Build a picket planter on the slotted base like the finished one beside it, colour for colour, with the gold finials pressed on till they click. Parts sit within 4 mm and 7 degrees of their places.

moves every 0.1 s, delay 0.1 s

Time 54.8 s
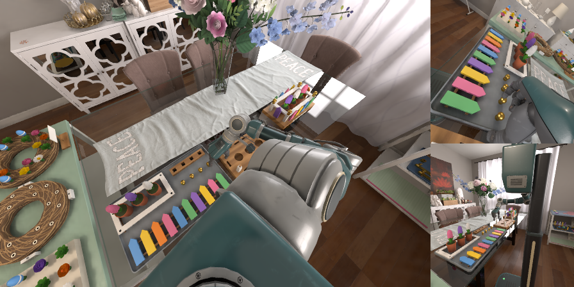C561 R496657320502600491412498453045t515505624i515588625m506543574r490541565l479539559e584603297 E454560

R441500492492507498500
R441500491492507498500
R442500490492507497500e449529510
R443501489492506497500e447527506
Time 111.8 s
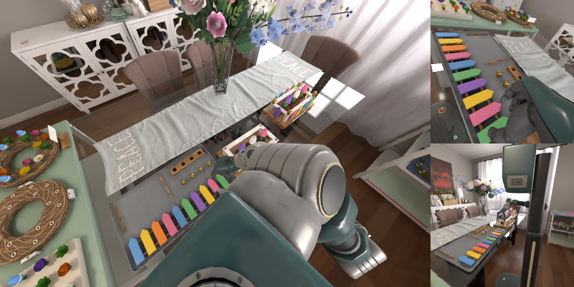C560 R500656295496596473402502521030t515514625i515575625m506543574r490540566l479540560e579612246 E454560

R450509473496484500500t500506499i500489498m500500499r500500498l500500499e474527526
R451509473496484500500t500502500i500499500m500500501r499500500l500499500e469527525
R451509473497483500500t500507499i500496499m500501500e464527523
R451510473497483500500t500502500i500505501m500500501r500500501e460526522
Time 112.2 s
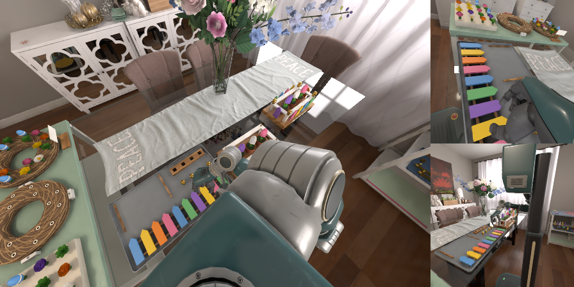C560 R481660283504595469400503497022t515519624i515569625m506543574r490540565l479539559e566624256 E454560

R450509473497484500500e461522529
R451510472496484500500e462518533
R452510473496484500500e460514536
R452511473496484500500e457511535
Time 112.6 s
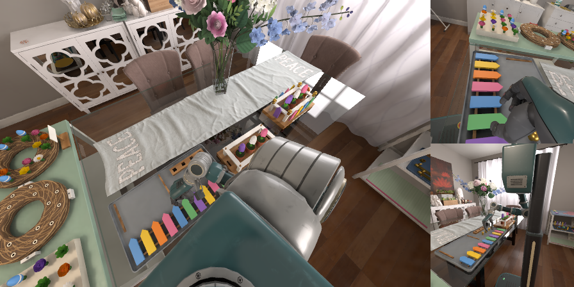C560 R463663274511594466403503476022t515521624i516572626m506543574r490540566l479539560e554631265 E454560

R453511473497484501500e455507538
R457511474497485501500e456503537
R461510478497487500500e458499534
R466509481497489500500e461496530
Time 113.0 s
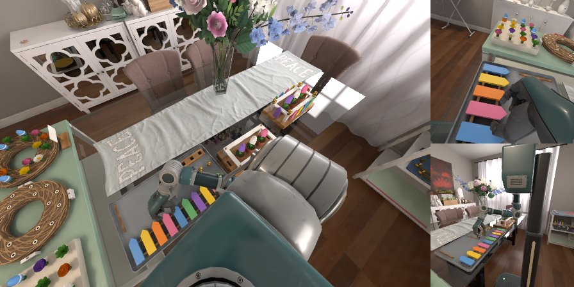C561 R443669262521592466413502451022t515521624i516573626m506543574r490540566l479539560e531634284 E454560

R471509483498491501500e465494525
R478509486498493501500e472496514
R484508489498495501500
R491505493499497500500
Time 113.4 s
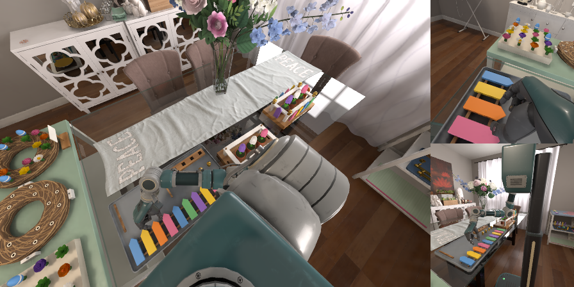C561 R432672255525591467420500440022t515521624i516573626m506543574r490540566l479539560e518632290 E454560

hold
hold
hold
hold
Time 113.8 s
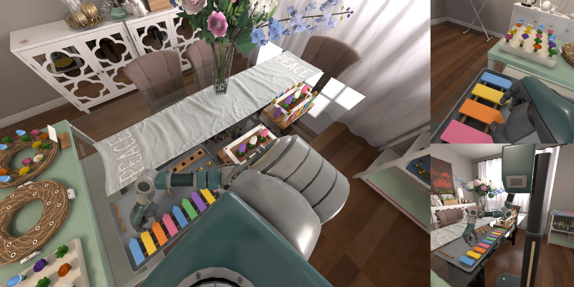C561 R431673255526591467421500439022t515521624i516573626m506543574r490540566l479539560e517632290 E454560

hold
R500500498
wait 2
R500500498
hold
R501502498
R501511499
R501520499
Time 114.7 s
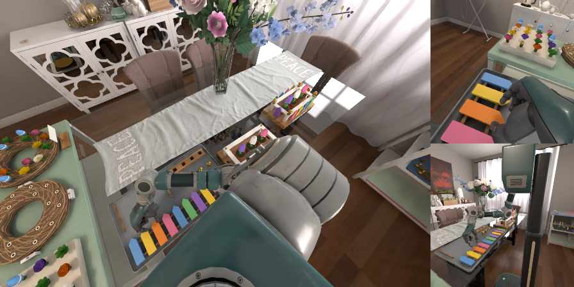C561 R431674254526591467421500439022t515521624i516573626m506543574r490540566l479539560e517632290 E454560

R500522499
R500517499
R500510499
hold
